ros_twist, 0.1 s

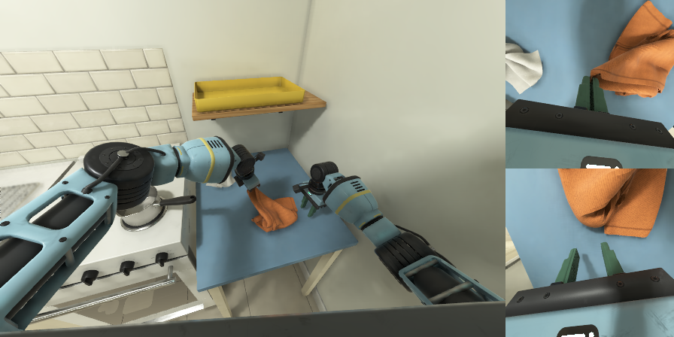R 529 -258 847, -4 10 -99, 94 35 -1, 39. L 597 -17 930, 30 -14 -94, -84 -50 -20, 3. Base. Head -3 40. Camera 102 -4 1448, 76 -4 -64, -5 -100 0

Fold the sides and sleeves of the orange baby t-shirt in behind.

right_twist: {linear: {x: 0.000, y: 0.000, z: 0.000}, angular: {x: 0.00, y: 0.00, z: 0.00}}
right_gripper: {position: 0.039}
left_twist: {linear: {x: -0.010, y: -0.019, z: 0.041}, angular: {x: 0.00, y: 0.09, z: 0.01}}
left_gripper: {position: 0.000}
cmd_vel: {linear: {x: 0.000, y: 0.000}, angular: {z: 0.00}}
head: {pan: 0.00, tilt: 0.00}
